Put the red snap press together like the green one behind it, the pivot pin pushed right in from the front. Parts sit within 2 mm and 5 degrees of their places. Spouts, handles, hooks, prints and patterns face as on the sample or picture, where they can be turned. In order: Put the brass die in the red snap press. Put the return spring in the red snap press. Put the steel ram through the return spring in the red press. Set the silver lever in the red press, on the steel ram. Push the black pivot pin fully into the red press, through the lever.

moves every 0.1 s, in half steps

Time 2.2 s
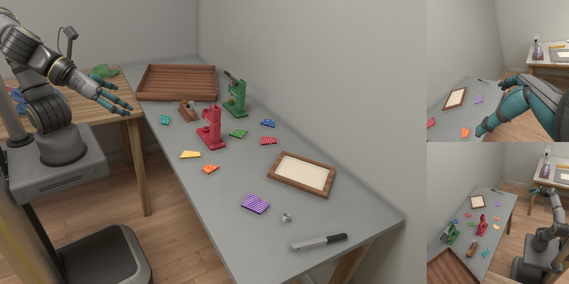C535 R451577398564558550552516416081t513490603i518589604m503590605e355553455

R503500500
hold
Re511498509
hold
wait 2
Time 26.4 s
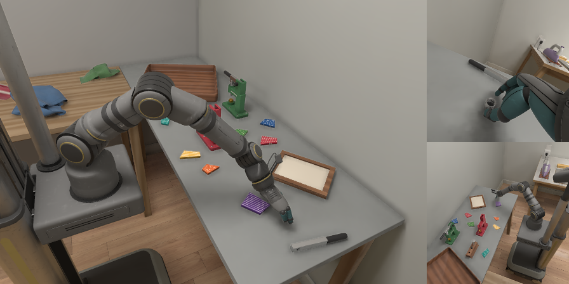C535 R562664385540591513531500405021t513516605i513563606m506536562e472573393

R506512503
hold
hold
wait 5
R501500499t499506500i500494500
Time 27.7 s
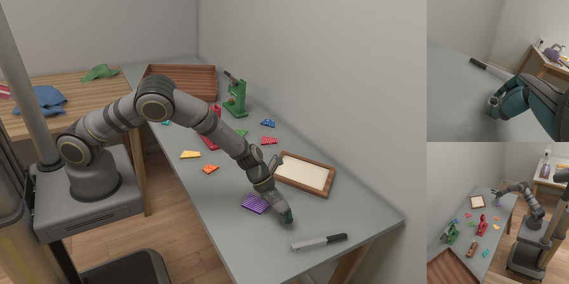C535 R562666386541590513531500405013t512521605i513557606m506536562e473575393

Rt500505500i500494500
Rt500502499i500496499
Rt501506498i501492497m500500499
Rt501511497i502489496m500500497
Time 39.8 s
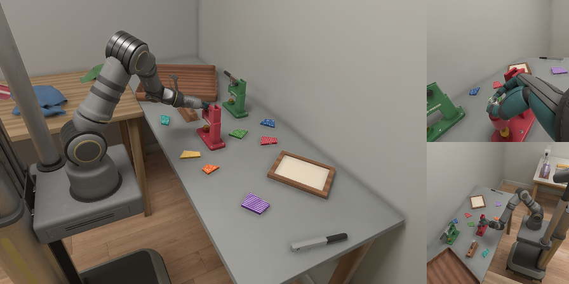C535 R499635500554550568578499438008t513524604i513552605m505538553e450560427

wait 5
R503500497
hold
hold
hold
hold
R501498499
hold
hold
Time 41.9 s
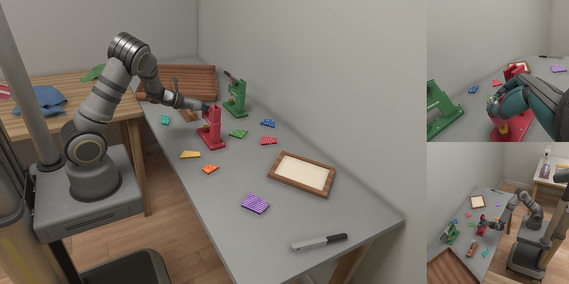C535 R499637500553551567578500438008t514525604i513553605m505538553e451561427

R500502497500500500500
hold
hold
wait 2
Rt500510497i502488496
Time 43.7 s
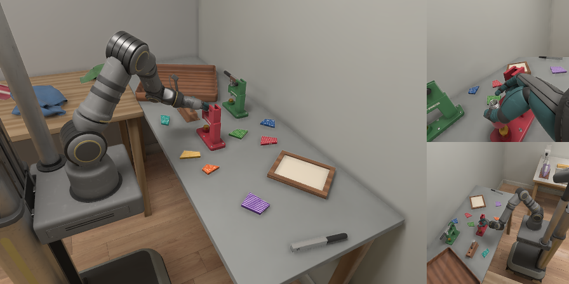C535 R499634500553551567578500438024t513514604i513565606m505537557e450560426

R480470545479486512500t500499500m500500505
R469488563471482517500
R464504577464478521500
R459514584462476521500
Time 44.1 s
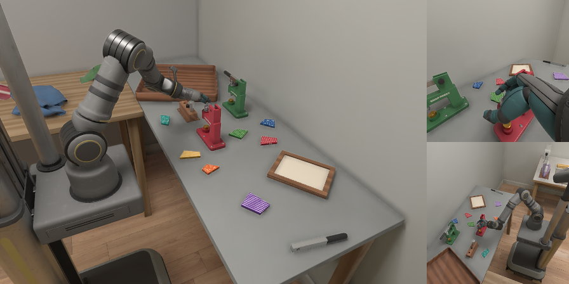C535 R495632508544563564583498444025t513513604i513566606m505537562e449559427

R458516586460474522500
R458518586460474522500
R458518586460474522500
R459520584461474523500
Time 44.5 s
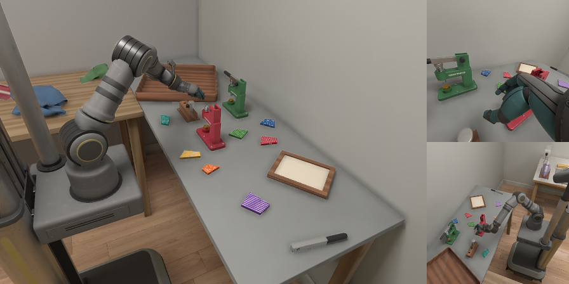C535 R488635520529579554589497455025t513513604i513566606m505537562e451565435

R464532574464476521500
R469544563471480517500
R480554542480486511500
R488556522
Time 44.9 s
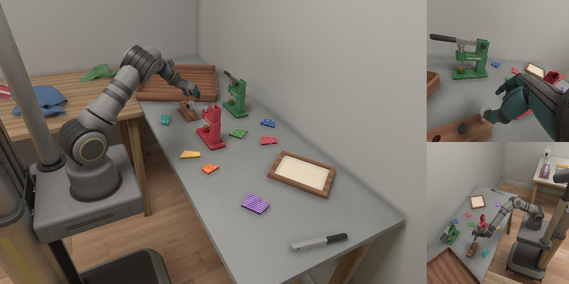C535 R483641531516590542594500466025t513513604i513566606m505537562e452574443

R496548507
R500536500
R501522499
hold
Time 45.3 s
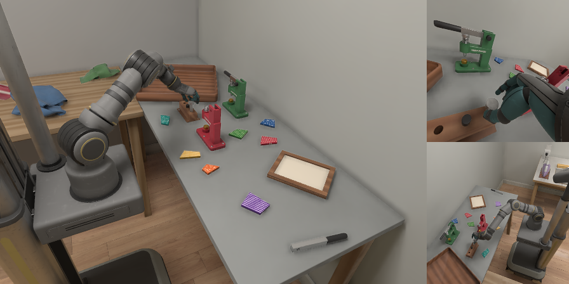C535 R482647532514591540594500467025t513513604i513566606m505537562e453578446

hold
hold
hold
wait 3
R499500499t500505500i500494499
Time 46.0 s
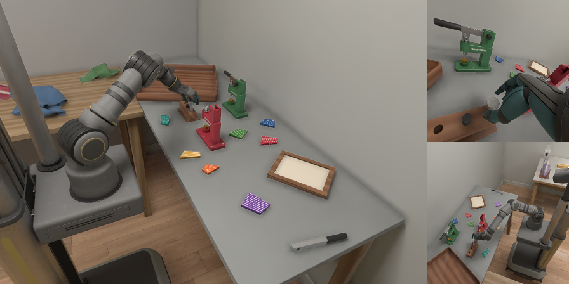C535 R482648532514590540594500467025t513513604i513566606m505537562e453578446

R496502499
Rt500505500i500495500
Rt500504500i500496500
Rt500504500i500496500
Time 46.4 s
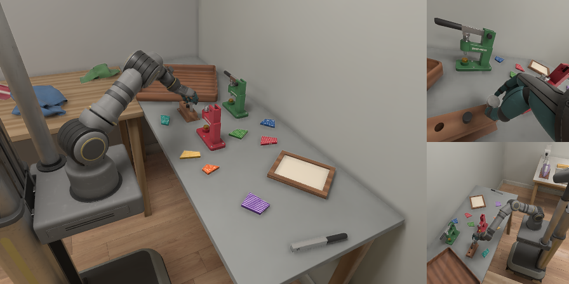C535 R481648532514590540594500467016t513519604i513559605m505537562e452578446

Ri500495500
Rt500504500i500496500
Rt500504500i500496500
Rt500502499i500498499
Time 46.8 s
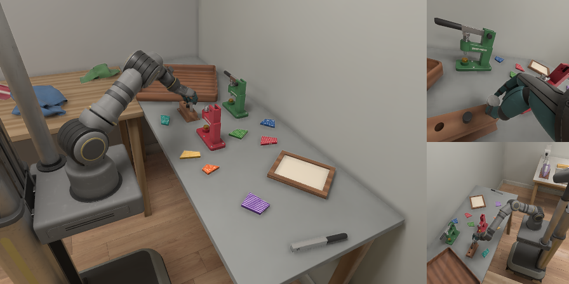C535 R481648532514590540594500467013t513521605i513557606m505537562e452578446

Rt500506498i501493498m500500498
Rt500511497i501489497m500500497
hold
R501496499t501511497i502489497m500500497
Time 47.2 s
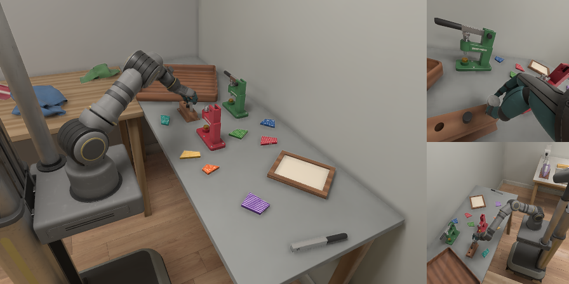C535 R481648532514590540594500467011t513522604i513555605m505537560e453578446

R501484499t501512497i502489497
R501470499m500500497
R501450499
R501436496
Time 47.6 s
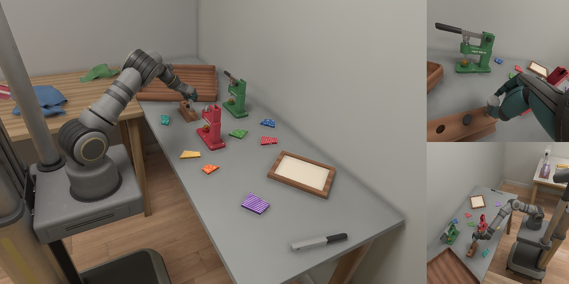C535 R482644532514590540594500467011t513522604i513555605m505537556e452577445

R503424494m500500498
R506416489
R513412476500502500500
R525410457500506500500m500500498
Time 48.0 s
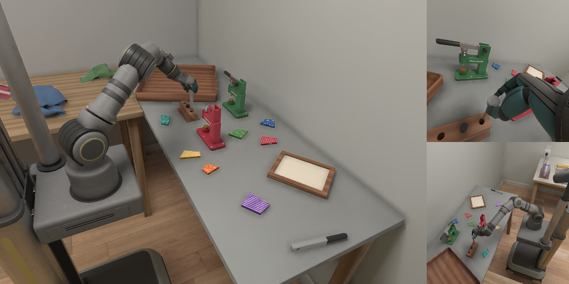C535 R483632530514590540594500467011t513522604i513555605m505537555e451572442

R539412431500508500500
R549416413500510500500e505440422
R557422398500512500500e500440414
R560424392500512500500
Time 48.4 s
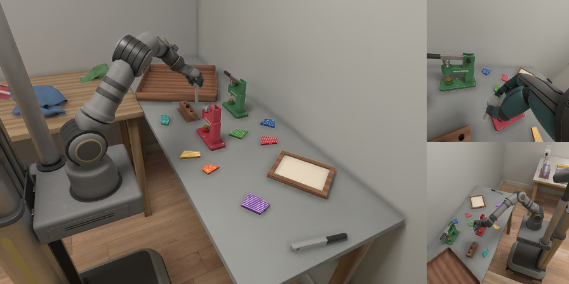C535 R488621520516590540593500463011t513522604i513555605m505537553e452564432

R560426392500512500500
R558432396500512500500
R548456414499510501500
R536482437499508501500
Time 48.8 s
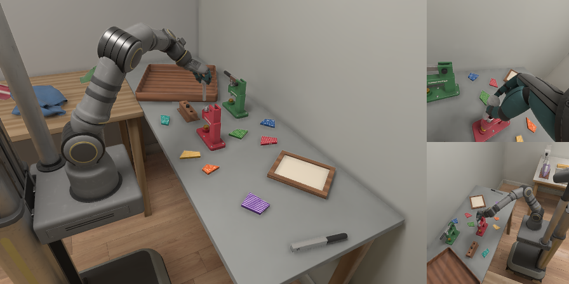C535 R498611503518590539590500457011t513522604i513555605m505537553e448556420

R522504462t502511497m500501499
R510516482
hold
hold
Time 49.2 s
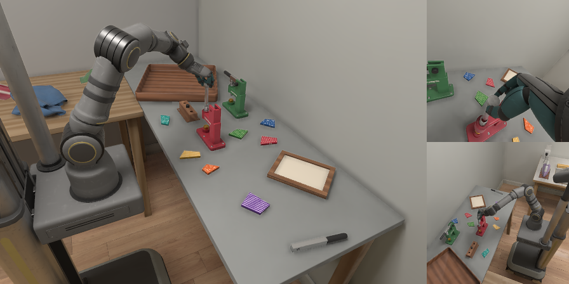C535 R499613500519591538590500456012t513522604i513555605m505538552e447555417

hold
hold
hold
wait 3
R501504499499500499500
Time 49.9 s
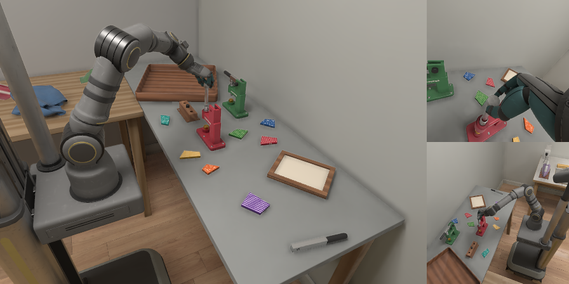C535 R499613500519591538590500456012t513522604i513555605m505538552e448555417

R501508499497500497500
R500514497
R500516497
R500522497
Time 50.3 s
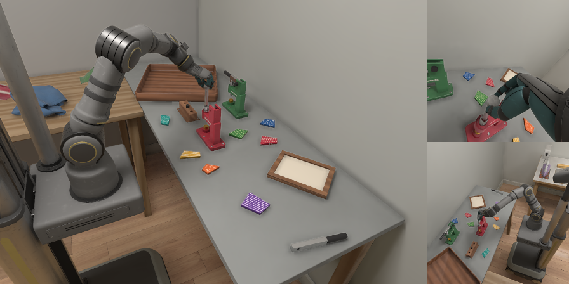C535 R499615500520591537590499456012t513522604i513555605m505538552e448555418

R501528499
R501532499
R501532499
R501532499
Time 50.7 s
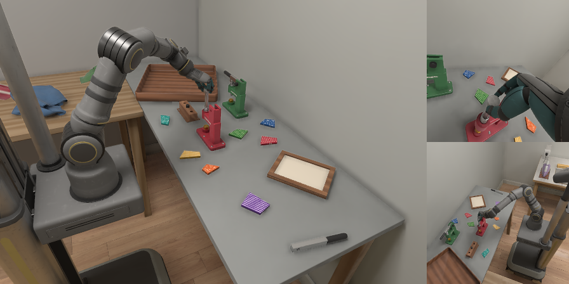C535 R499619500520591537590499456012t513522604i513555605m505538552e449556419

R501534499
R501542499
R501550499
R501556499
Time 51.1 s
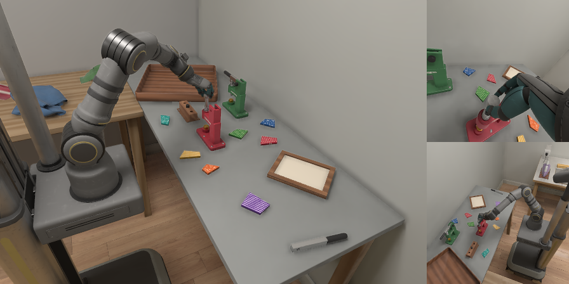C535 R499625500520591537590499456012t513522604i513555605m505538552e451557420

R501554499
R501546499
R501532499
R500520497
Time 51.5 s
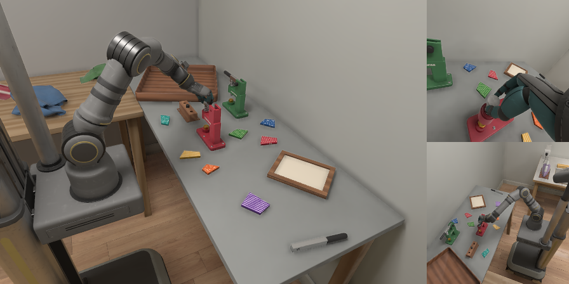C535 R500633500520591537590499456012t513522604i513555605m505538552e453559422

hold
hold
hold
hold
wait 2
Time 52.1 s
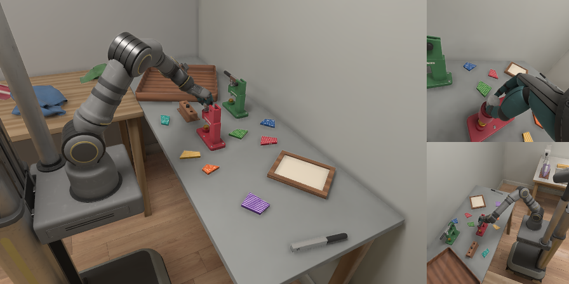C535 R499634500520591537590499456012t514522604i513555605m505538552e453560422

hold
R501500499t501506499i501494499
R501502499t501500500i500499500
Rt500499500i500501500
Rt500498500i500502500
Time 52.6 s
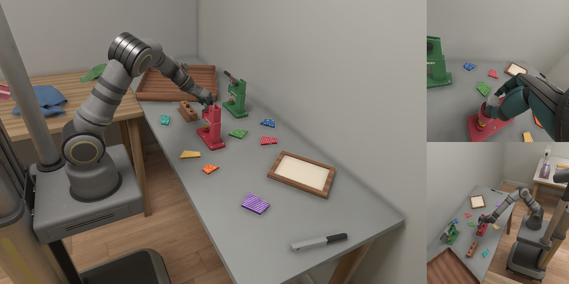C535 R499634500520591537590499456015t514520604i513557605m505538552e453560422

Ri500502500
R501498499t500498500i500503500
R501488499t499493500i500507500m500499504
R501476499i500507500m500498506
R501458499m500499507
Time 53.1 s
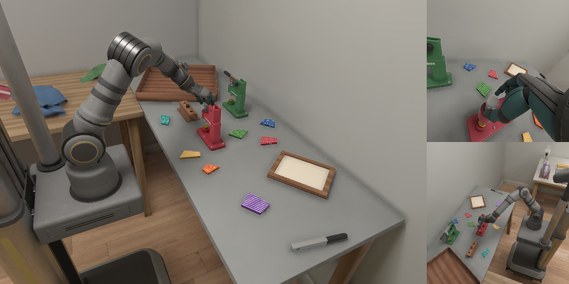C535 R499633500520591537590499456023t513514604i513564605m505536557e453559422

R501446499m500500505
R503446497m500500504
R501454499
R501470499m500500502
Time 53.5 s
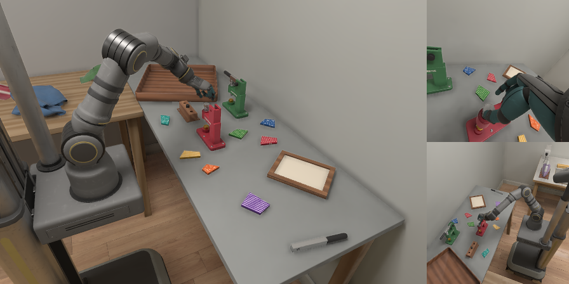C535 R500626500520591537590499456025t513513604i513565605m505536561e451557420

hold
hold
hold
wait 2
Rt500497501i500504501m500500504
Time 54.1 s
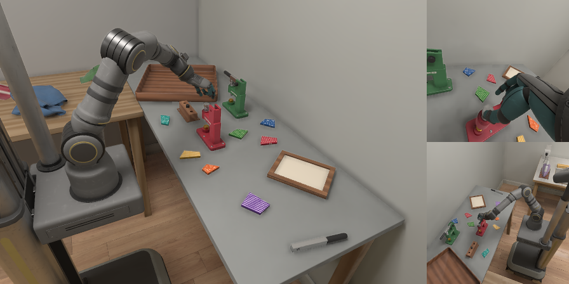C535 R500624500520591537590499456025t513513604i513565605m505536562e450557420

Rt500490501i502512501m499504519
Rt500483500i504518500m499524536
Rt500481498i505516498m500544536
Rt500485498i505512498m501544522
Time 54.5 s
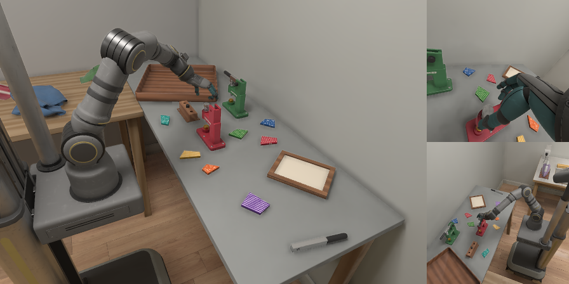C535 R500624500520591537590499456068t513495604i517584605m504566603e450557420

Rm501532507
Rm501516500
hold
Rm500503500
R504496490500502500500t500505501i500495501m500494500
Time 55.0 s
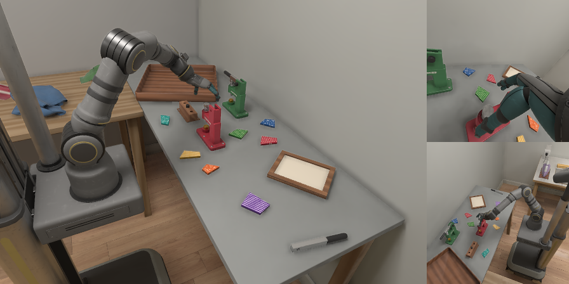C535 R500624500520591537590499456081t513489603i520589604m505589605e450557420

R513490476500504500500t500511501i500490501m500488500
R526482452500508500500t500513501i500487500m500488500
R544474421500514500500t500513500i500489500m500488500
R558470396500518500500t500513500i500489500m500488500
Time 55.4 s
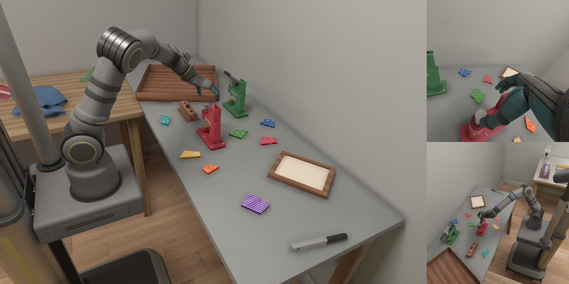C535 R503622495521591536588498453061t513502604i520575605m505576605e448555417

R567474376500522500500t500513500i500488500m500488500
R573484368499524501500t500513500i500489500m500488500
R574496364500526503500t500504500i500495500m500495500
R576508362500526503500t500504500
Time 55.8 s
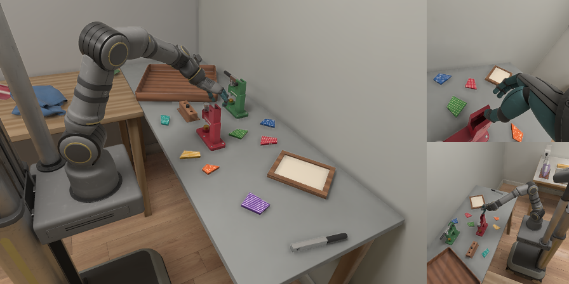C535 R513619477525591534582499443034t513516604i520563605m505562605e442551409

R576520362499526501500t500499500i500498500m500498500
R576528362499524501500t500503500i500495500m500495500
R574534364499524501500t500504500
R574538364499524501500t500505499i500498499m500498499
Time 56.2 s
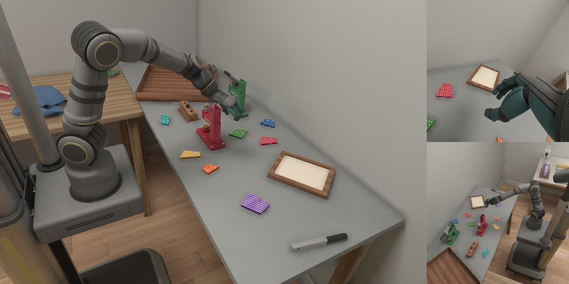C535 R522622459527591531575499434030t513517605i520560606m505560605e440550405

R573540365499524501500t500501500i500499500m500499500
R574540367499524501500t500501500i500498500m500499500
R574540367499524501500t500505499i500496499m500497499e541516468
R574540367499524501500t500501500i501500500m500499500
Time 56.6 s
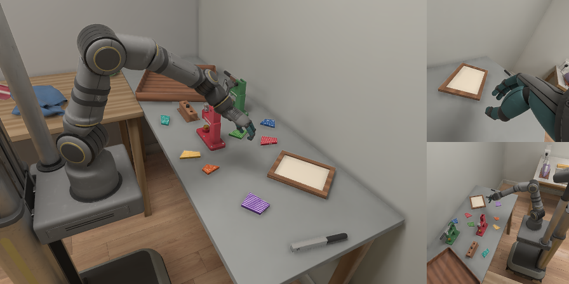C535 R535628437530592526566500425023t513521604i520556605m505557605e444551402

R574540367500524500500i500502500m500501500
R574540367500524500500m500502501
R573540365500524500500
R574540367499524501500
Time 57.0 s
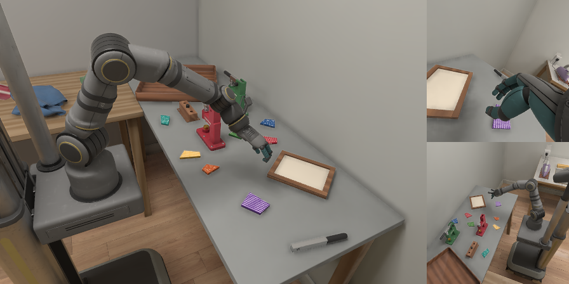C535 R546634417533592522556500417024t513521604i520558605m505558605e452555397

R573540365499524501500
R574540367499524501500
R573540365499524501500
R574540367500524500500
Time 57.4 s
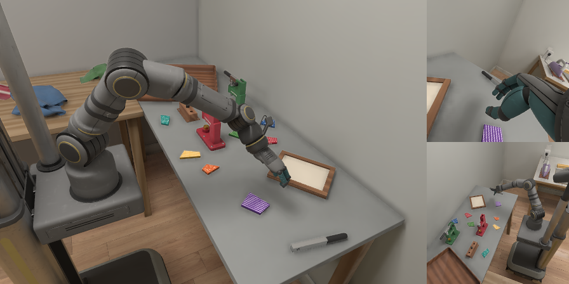C535 R557640397534592518545500411025t513521604i520558605m505558605e460561391

R574540367500524500500
R574540367500524500500
R574540367499524501500
R570542377499522501500
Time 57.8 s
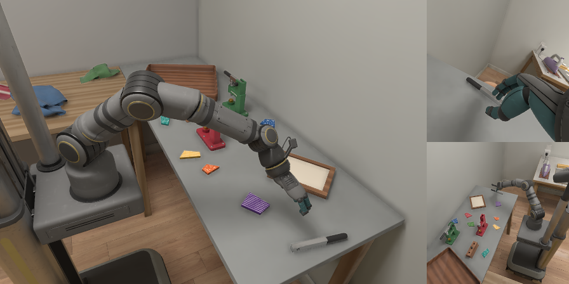C535 R567646380535592514536501407025t513521604i520558605m505558605e469571386

R561546402497518500500
R548546431499512499500
R533540465499508499500
R521528485
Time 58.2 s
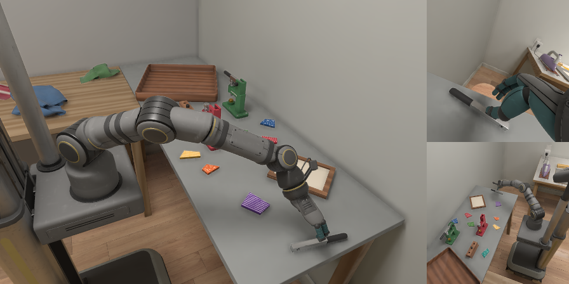C535 R576653364536593510527500404025t513521604i520558605m505558605e476584383

R510516496
R504508499
hold
hold
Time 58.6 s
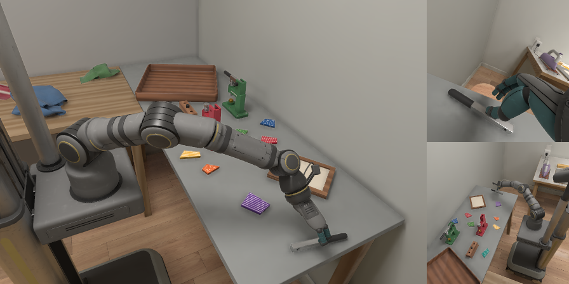C535 R577655364536593510526500403025t513521604i520558605m505558605e477586383

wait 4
R499498501
hold
hold
R499500501
hold
hold
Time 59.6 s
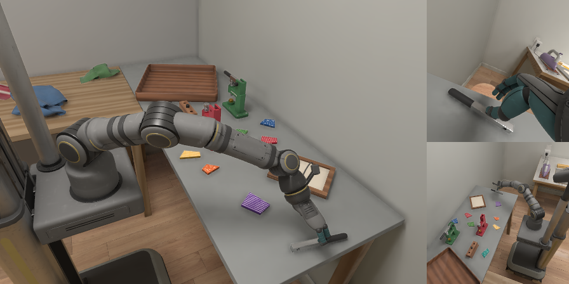C535 R577655364536593510525500403025t513521604i520558605m505558605e477586383

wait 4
R506516503
R514532506500498500500
R520550509
R524558510
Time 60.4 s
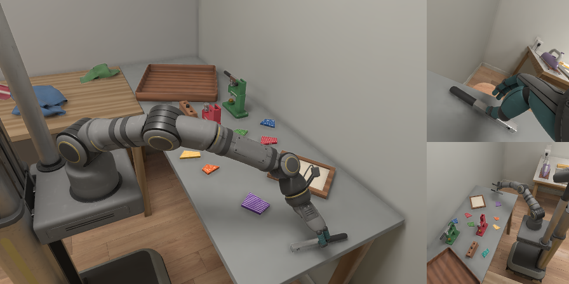C535 R578659364536593510526500403025t513521604i520558605m505558605e479589383

R521552507
R517542506
R511526503
hold
